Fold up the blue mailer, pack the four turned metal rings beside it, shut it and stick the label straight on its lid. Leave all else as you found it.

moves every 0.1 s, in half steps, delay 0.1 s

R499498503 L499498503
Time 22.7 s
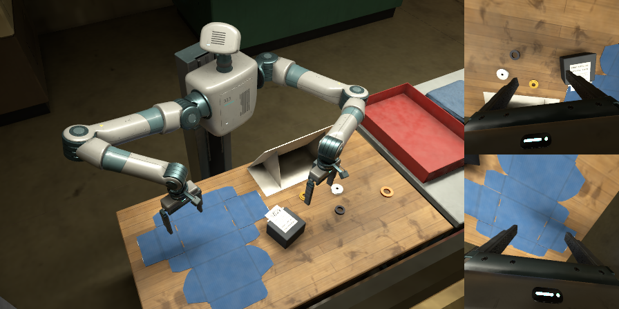C548 R450792429500600500425500433128e370709454 L580795461500600500426500433128e619736536

L523482501
L559456499
L595432497
L608422496
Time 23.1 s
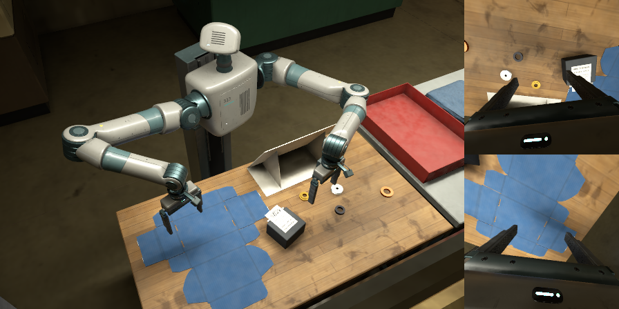C548 R450792428500600500425500433128e370709454 L586791460500600500426500433128e620735537

L613420496
L612420494
L612420494
L612420494
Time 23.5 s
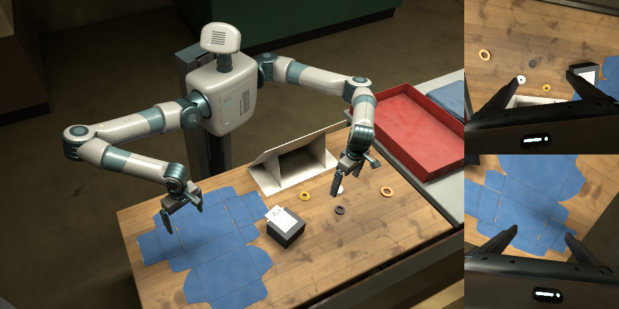C548 R450792429500600500425500433128e370709454 L605778459499600500426500433128e622728540

L613420496
L613420496
L590436497
L553462500
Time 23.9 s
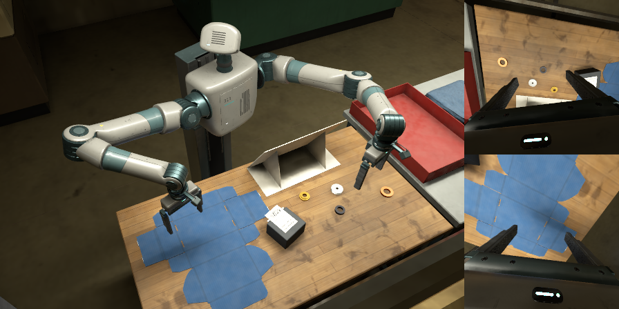C548 R450792428500600500425500433128e370709454 L624765457499600500425500433128e620721540

hold
L504496502
hold
hold
hold
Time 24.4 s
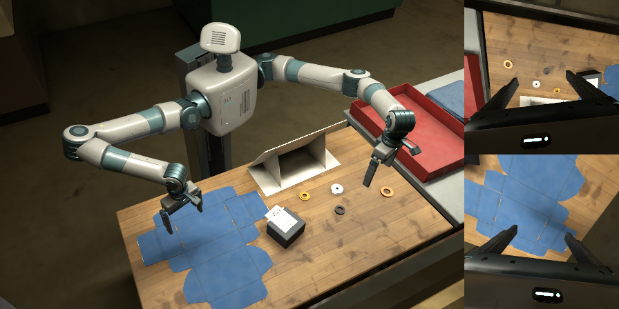C548 R450792428500600500425500433128e370709454 L629762457500600500426500433128e618718538

hold
L500498504
hold
hold
L500496504
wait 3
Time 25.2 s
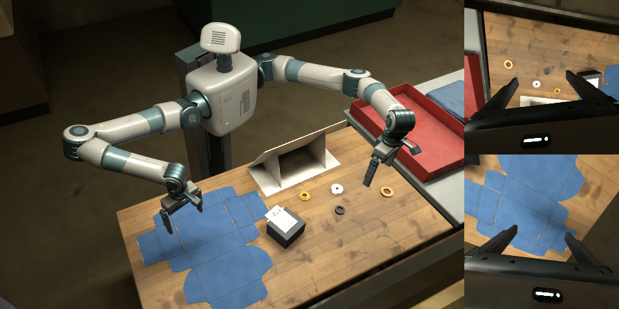C548 R450792428500600500425500433128e370709454 L629762457500600500426500433128e618718538

hold
B496497501
B490493502
B483488504
L492494507 B477484506
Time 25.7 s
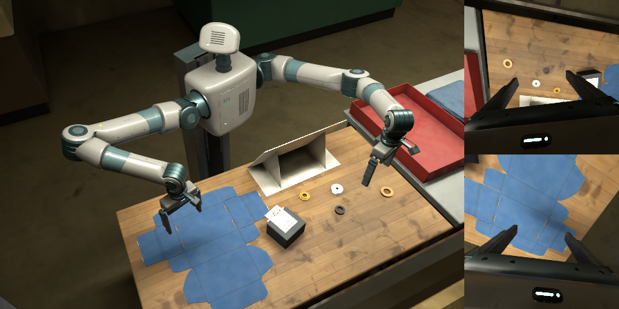C548 R448792429500600500426500433128e368709454 L627762458500600501426500433128e616717539

B471479507
B465475508
B460472510
B455468511
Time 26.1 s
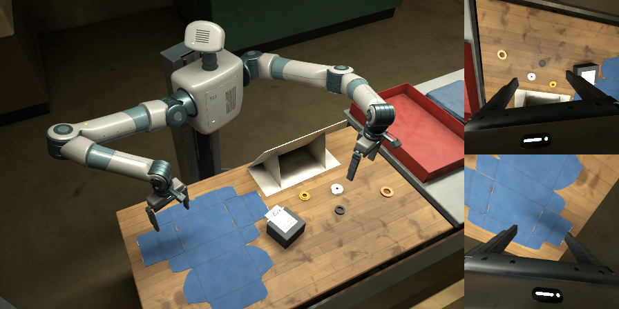C548 R435792432500600500427500431128e356709456 L613762465500600500427500431128e603717545

B451465512
B448463513
B445461513
B443459513
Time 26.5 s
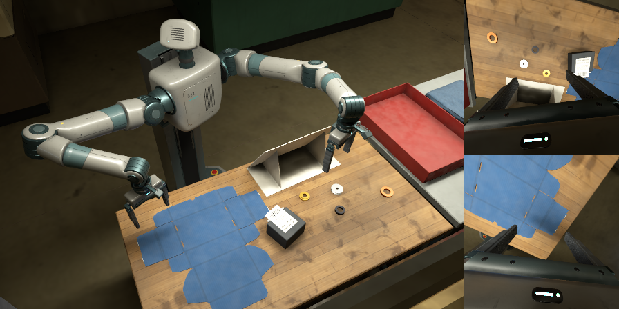C548 R415792436500600500430500429128e336709457 L591762476500600500430500429128e579718555

B441458514
B441458515
B441458515
B443459514
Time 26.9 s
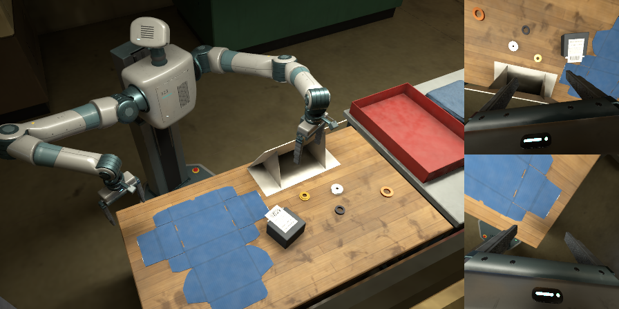C548 R390792440500600500433500426128e311709457 L565761487500600500433500426128e550718566

B444460513
B447462513
B450464513
B453467511
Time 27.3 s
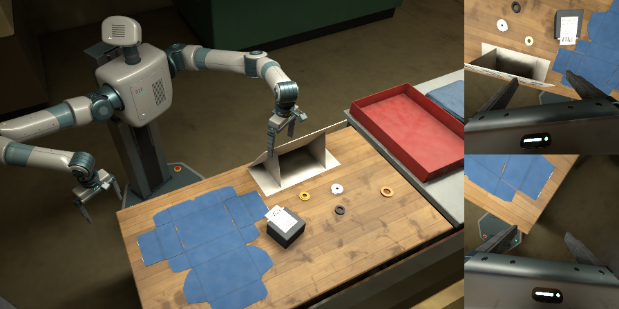C548 R368792443500600500436500423128e288709457 L540762497500600500436500423128e522718575

B457470510
B463474509
B469478508
B475482506
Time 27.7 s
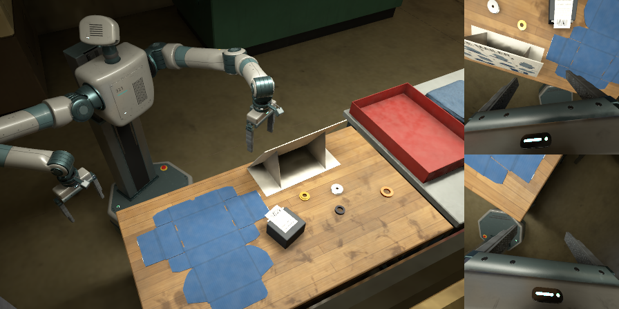C548 R351792444500600500438500421128e270709455 L522761504500600500438500421128e500718581

B481486505
B487491503
B493495501
B498495501
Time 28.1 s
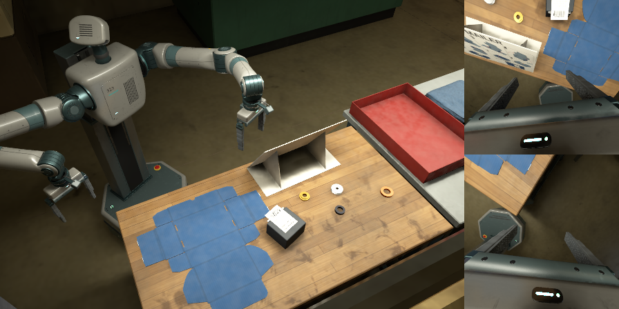C548 R343792444500600500439500421128e261709455 L514762506500600500439500421128e489718584

B500486503
B499472506
B498459509
B498450510
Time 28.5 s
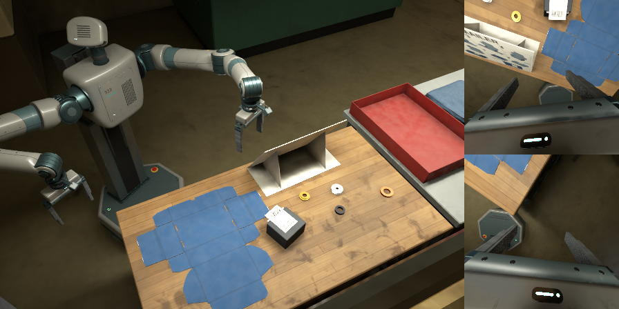C548 R342791439499600500440499420128e258709450 L511762503499600500440499420128e485718581

B498443511
B498440512
B498441513
B498445512
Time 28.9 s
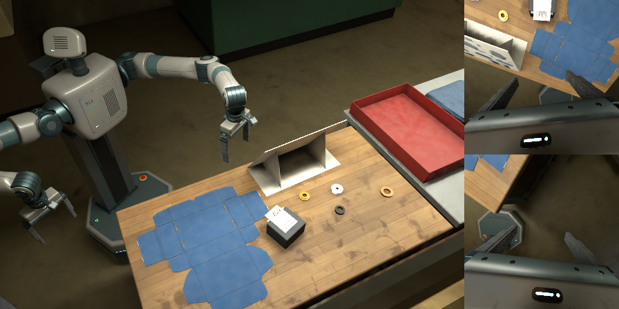C548 R330792419500600500443500418128e248709429 L497761488500600500443500418128e470718567

B498451510
B498460508
B499471506
B499484503
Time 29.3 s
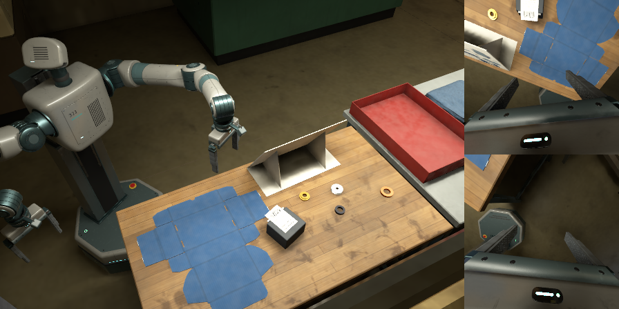C548 R322792403500600501445501416128e240709409 L488762478500600501445501416128e458718555

hold
hold
hold
hold
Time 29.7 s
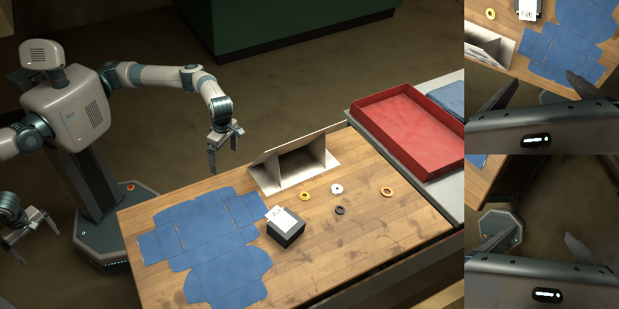C548 R322792403500600500446500416128e238709406 L487762477500600500446500416128e456718553

hold
hold
hold
hold
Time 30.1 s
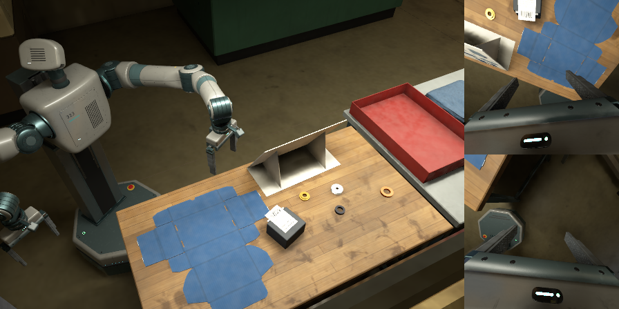C548 R322792402500600500445500416128e238709406 L486762476500600500446500416128e455718552

hold
hold
hold
hold
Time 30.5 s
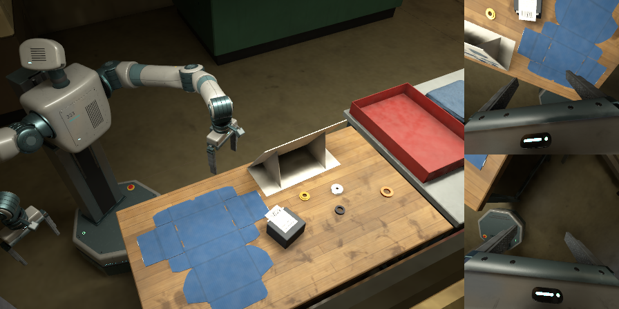C548 R322792402500600500446500416128e238709406 L487762477500600500446500416128e455718552

hold
R499498503500502500500
R502502499502504499500
R504506495502506496500e500528491
R506510490506510494500e497540490
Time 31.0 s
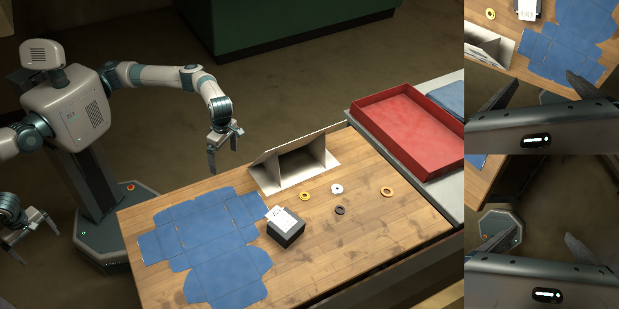C548 R322792402500600501445501417128e238709406 L487762477500600500446500416128e455718552

R508514486508514493500e493554488
R512518484510516494500e500560484
R518522483512518493500e501572481
R524528482512520493500e504578479
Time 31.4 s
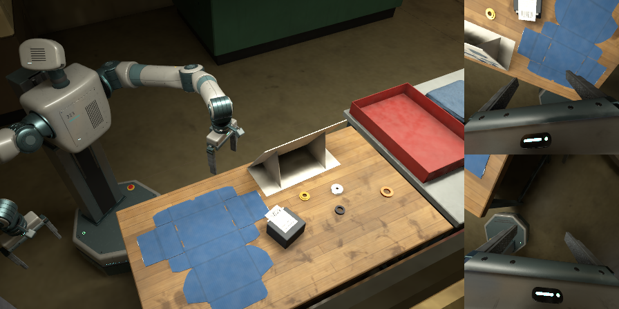C548 R323794399504600505439506421128e237716404 L487762477500600500446500416128e455718552

R530534483514522492500e510586478
R535538485517522493500e520596475
R543542487518520492500e531602473
R553544488521520493500e541610472
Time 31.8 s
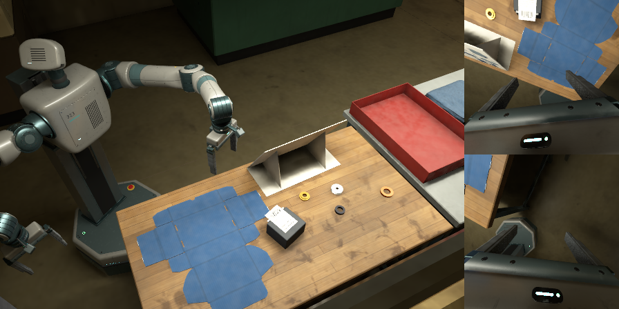C548 R328800396509599513430516430128e238729401 L487762477500600500446500416128e455718552

R562548492522520494500e552608470
R574548497523518496500e570606469
R584546503522516499500e582598470
R594544508522512502500e598594470
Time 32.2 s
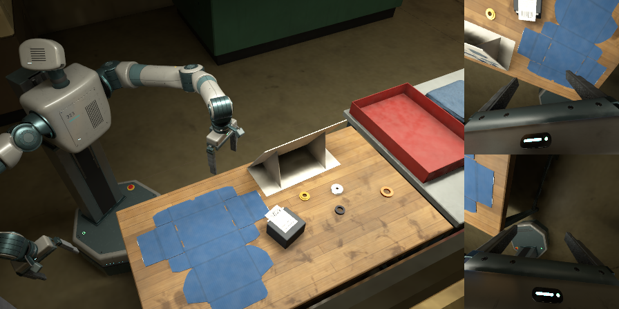C548 R338808394515596525423527442128e245746397 L487762477500600500446500416128e455718552

R603540515523510503500e610586472
R610534520521508504500e623574474
R618526525517504506500e632560478
R621520530514502508500e643546481
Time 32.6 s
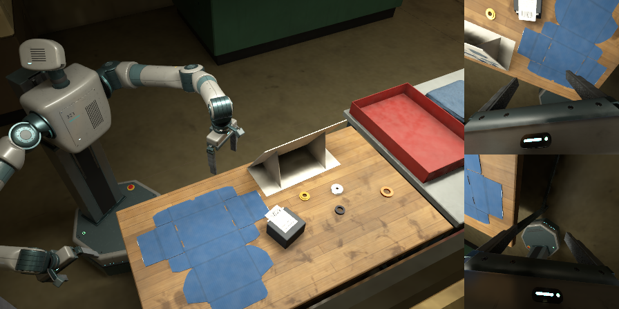C548 R355816395515592537419533451128e263761392 L487762477500600500446500416128e455718553

R625514535509502511500e648530485
R626510536500502512500e644512490
R624506536493504511500e641494493
R618502534485504511500e635484499
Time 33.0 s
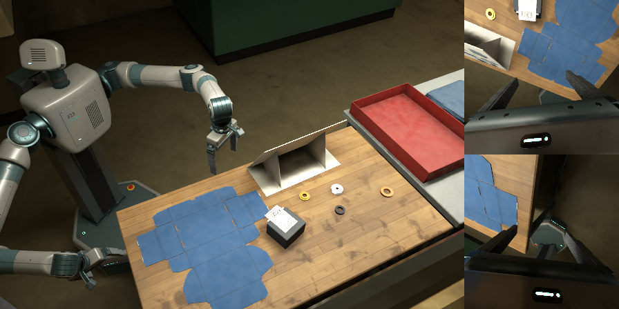C548 R377819400510590543417531454128e287767389 L487762477500600500446500416128e455718553

R612496531483506510500e630470502
R607490527478506510500e621462507
R600484522477506508500e619454511
R595478517474506508500e615450515
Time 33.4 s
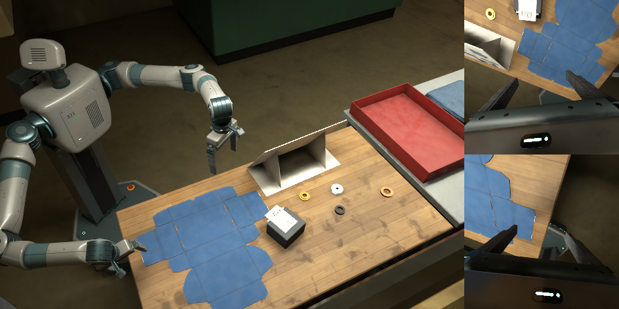C548 R396820405505594535414521454128e308762389 L487762477500600500446500416128e455717553

R586474513473506506500e602448518
R577472509475506505500e594444520
R567470505474506503500e584446522
R561468502476504502500e570448522
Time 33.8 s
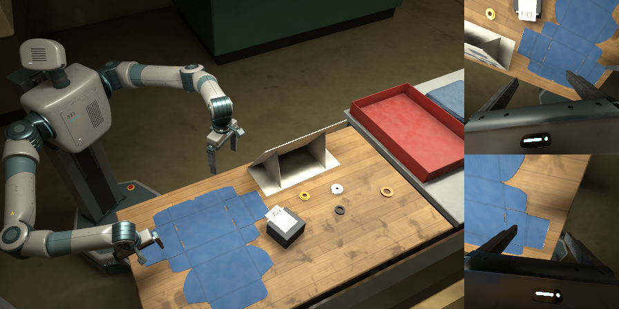C548 R412816407501598521411511455128e326753391 L487762477500600500446500416128e455717553

R554468502478504501500e568454523
R546470499479504500500e556458521
R537474500482504501500e546466520
R529476498486504499500e537468516
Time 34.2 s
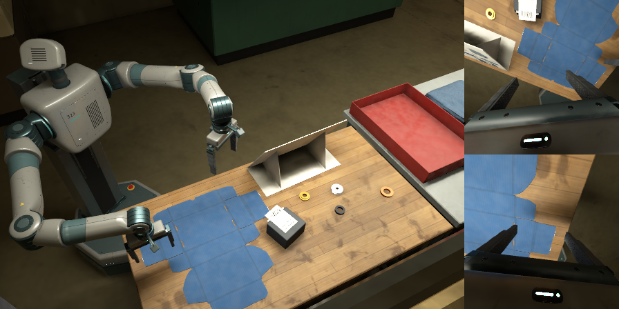C548 R422812407500600508410503456128e337745394 L487762477500600500446500416128e455718553

R520482498488504500500
R513486499493502499500
hold
hold
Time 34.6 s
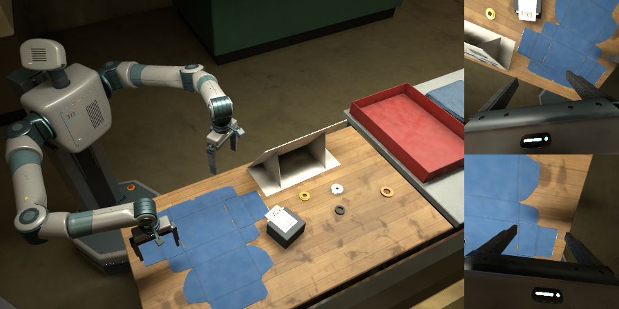C548 R426808407500600501409500458128e341740396 L487762477500600500446500416128e455718553

hold
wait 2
R498498504
R496496505
hold
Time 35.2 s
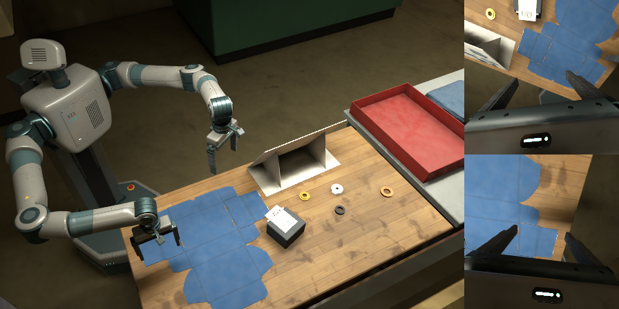C548 R426808406500600500409500458128e341740396 L487762477500600500446500416128e455718553

hold
hold
R499506503500500500479 L509540516500482500470
R499514503500500500460 L518582527500462500460
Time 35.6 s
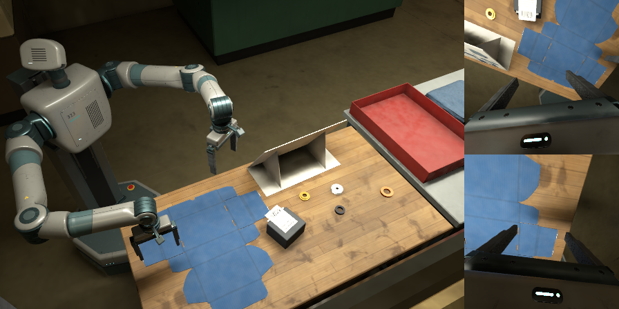C548 R426808407500600500409500458128e341740396 L487762477500600500446500416125e455718553

R499522503500500500466 L526618538500448500460
R499522503500500500475 L528624541500442500460
R499522503 L527624540500442500466e520572539
R497520502499500498479 L524624539500442500463e516568539
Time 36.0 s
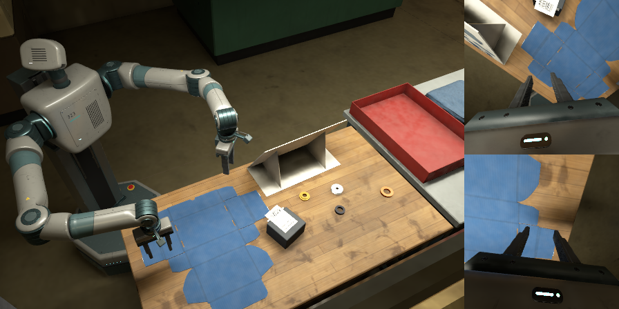C548 R426812407500600501409500458064e341741396 L491781482500600501473501404036e460728559

R497522502 L524624539499444498500
R497522502499500498479 L526624538499444498497
R498524501 L526624538500442500500
R498526501500500500478 L526624538498442501495
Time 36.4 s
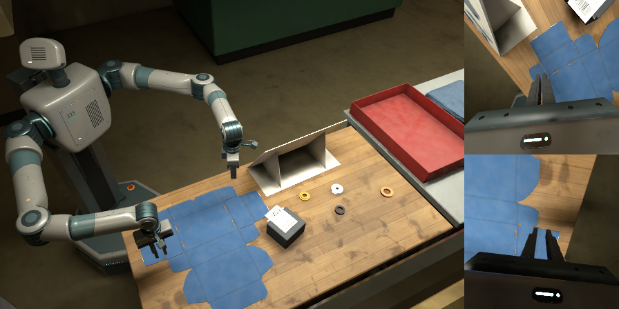C548 R426816407500600500409500458022e341743396 L496802488500600501506501400005e462739566

R498546501 L525624536498446501500
R498568501 L523622533499452498500e498562513
R498586501 L516614523499466498500
R498590501 L508602514
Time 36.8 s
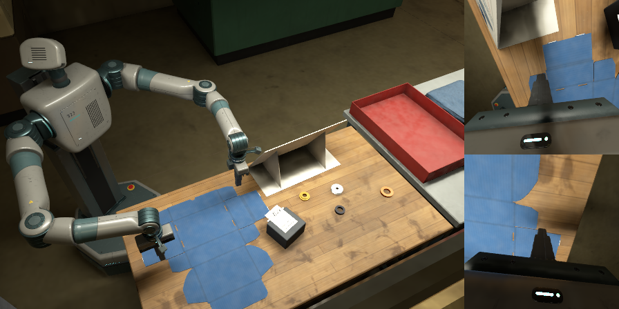C548 R426824407500600500409500458000e341747397 L501824494500600500537500407000e463751570

R498580501 L500582504500494500500
R498562501 L498562501500498500500
R498536501 L498536501
R498516501
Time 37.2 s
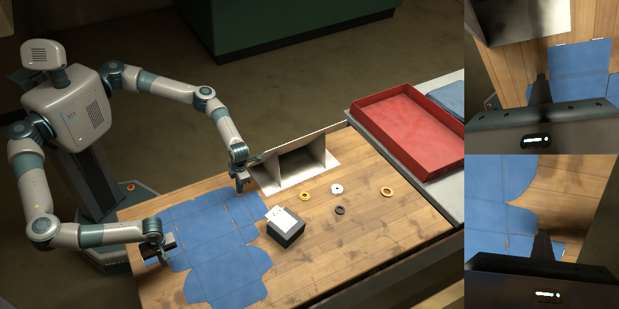C548 R426838407500600500409500458000e342755398 L501838495500600500542501409000e462759570

hold
hold
R500504504 L500504500
R502500508 L502500496
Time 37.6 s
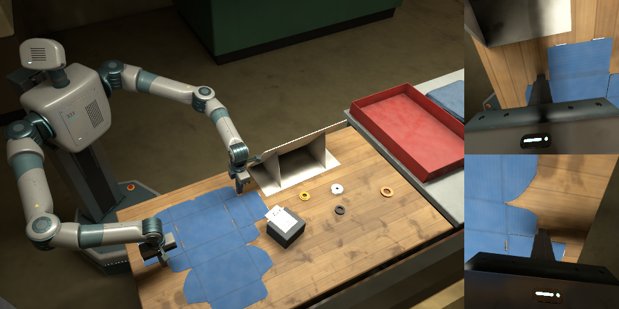C548 R426838407500600500409500458000e342755398 L501838495500600500542500409000e461760570

R503500510 L497500495
R505500509500496500500 L486500492500496500500
R502500496500490500500 L464500497499490498500
R501500481500482500500 L438500505498484501500
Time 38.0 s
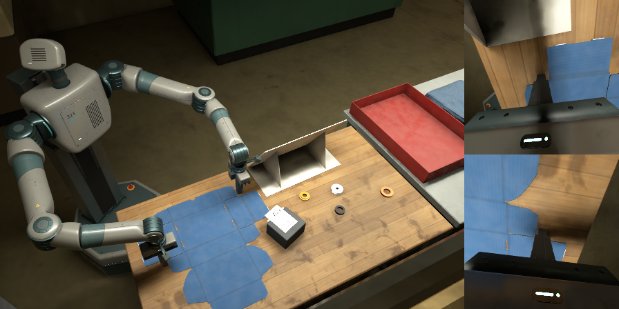C548 R426838407500600500410500457000e343755398 L501838494500600501543501410000e461760569

R499500462499476498500 L414500514498476501500
R497500451499472498500 L396500515499472503500e505508550
R497500446500468500500 L383500516498468501500
R497500446500466500500 L375500516501466502500
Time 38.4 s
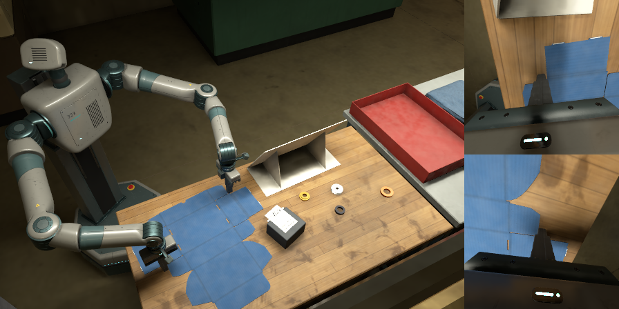C548 R427838401500600500417500445000e342755398 L487838496501600500555500417000e463761577

R499500450500464500500 L372500513501464502500
R504498454499464498500 L372500510501464502500
R506498458499466498500 L376500504499466503500e497516506
R506498462500468500500 L382500503499468503500
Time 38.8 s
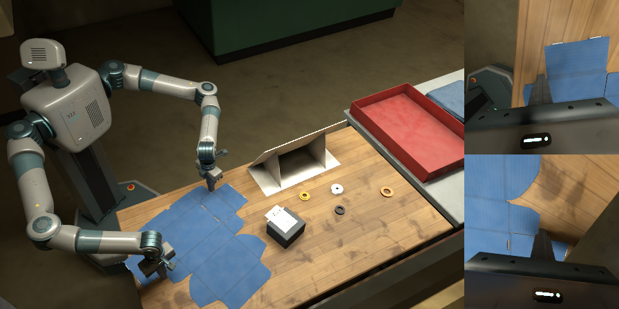C548 R427838393500600500430500429000e342755398 L466838498501600500571499430000e463763583

R505498472500472500500 L399500500501472502500
R504498479500476500500 L415500500501476502500
R502498487499484498500 L443500500501484502500
R501498493 L464500502
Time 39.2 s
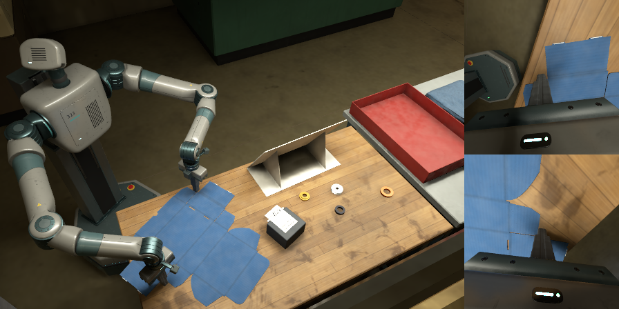C548 R428838388500600500442500418000e344755399 L450838498501600500582500442000e462766583

R501496493500496500500 L481496506
R503494489500496500500 L494492510500502500500
R512492481500484500500 L520476495500524500500
R520492479500472500500 L546460476500552500500
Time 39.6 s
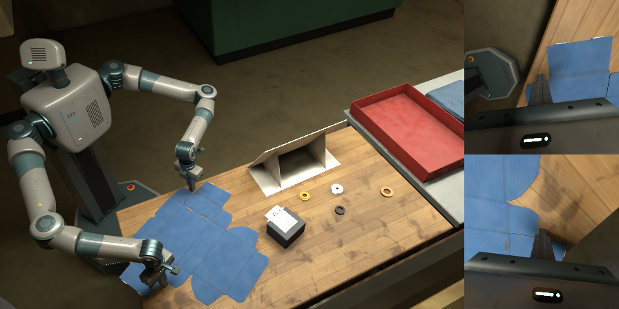C548 R428837386500600500445500416000e345755399 L446837499500600500583500443000e462767582

R518500483498474501500 L571464455500580500500
R508510491 L585478447500596500500e501466449
R501512497 L592492443500604500500e497472442
R497508499 L594496442500606500500e493476435
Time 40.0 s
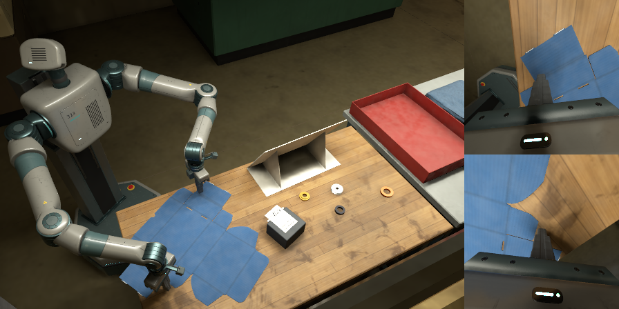C548 R431838383500600500457500410000e349755402 L458833492500600500549501413000e463761578

L591498441499606498500e489484432
L591498441497604499500e486488430
L589500442497602499500e482488423
L589502442499600498500
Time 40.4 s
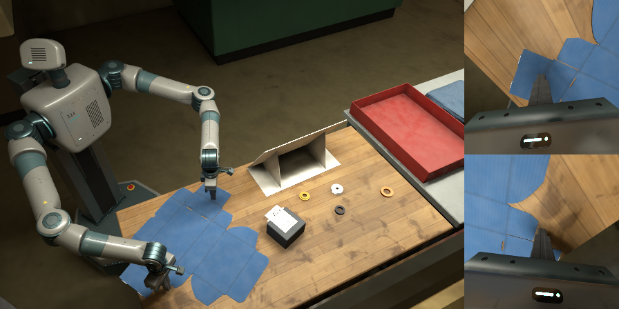C548 R431838383500600500457500410000e349755402 L474832482499600500490500401000e461758567

L587506443499598498500
L576516452499586498500
L549532470499558498500
L524540486
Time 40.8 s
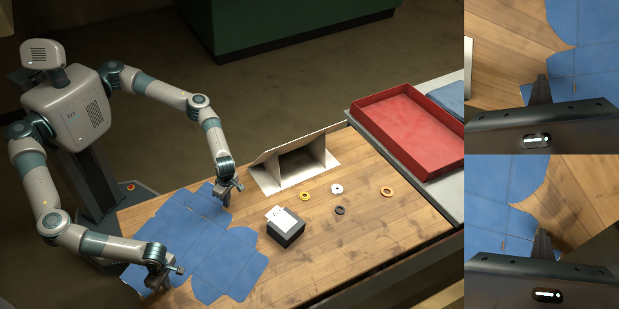C548 R431838383500600500457500410000e349755402 L488834473498600500440499420000e457756552

L507532496500510496500
hold
L499508503
R498508501500500500500
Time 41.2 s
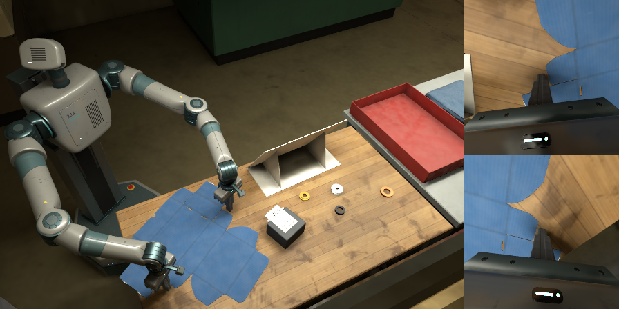C548 R431838383500600500457500410000e349755402 L490838471500600500434500425000e454759548

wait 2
R498504501 L499504498
R499500503 L499500494500502500500
R500498504500502500500 L497500490
R503498510 L495500487
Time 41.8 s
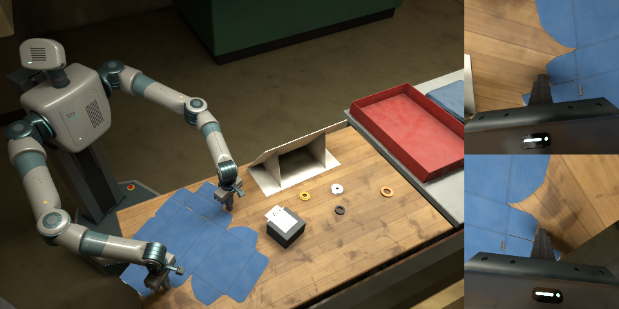C548 R431838383500600500457500410000e349755402 L490838471500600500433500425000e454759548

R504498511 L491500489
R505498513499500498500 L491500492
R503498510493500492500 L493498495493500492500
R502496508486500480500 L494496497486500480500
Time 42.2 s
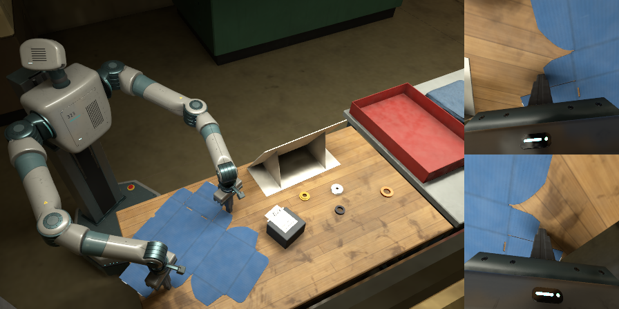C548 R432838384500600500456500410000e349755402 L490838469500600501433501426000e453759546

R502494508484500468500 L493494495478500473500e530500577
R502492508485500462500 L493492495471500473500e532502585
R503492510491502459500 L491492496464498477500e530510589
R504490511497504458500 L491492496461496481500e524518590
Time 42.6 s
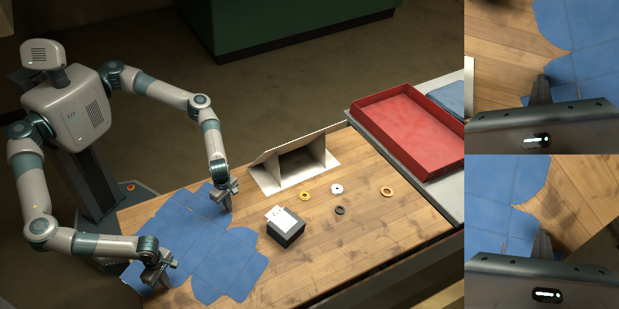C548 R432837384514599491455498410000e338755396 L490837469514599491434503425000e458758557

R505490513507512459500 L488492495460488490500e516524581
R503490514516522463500 L488492495460478502500
R505492513526528469500 L489492493462470515500
R505494513535530476500 L492494493464468522500
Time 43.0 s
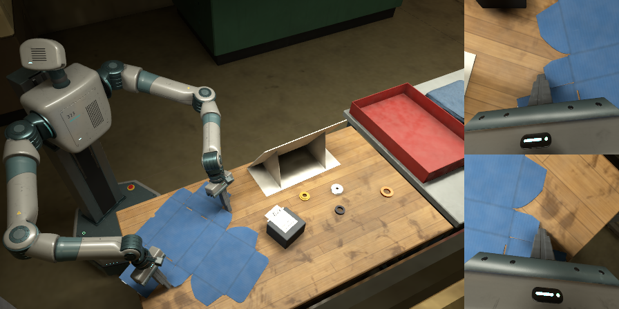C548 R432836384535593489450509414000e324757391 L489836469523593472438491422000e462761572

R505492513542526481500 L492492493466472533500
R505486513551520485500 L489486493466480542500
R507478517553508488500 L487478489470492545500
R512472521552496494500 L485474486473506545500
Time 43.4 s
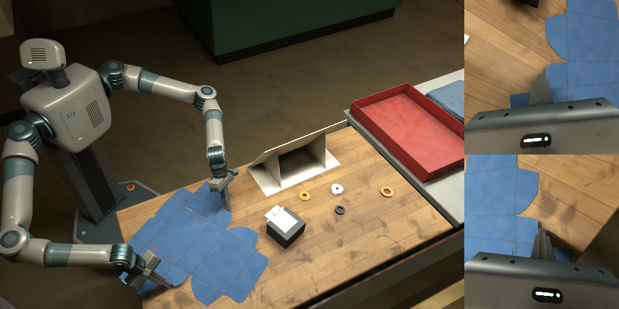C548 R432836385545589503440533427000e318761390 L489835468514589457456467417000e462766580

R514468524544484500500 L485470481482518540500
R519466529538472506500 L483468478491526537500
R523468537528466512500 L478468469501534530500
R527470544520462514500 L471470461507538524500
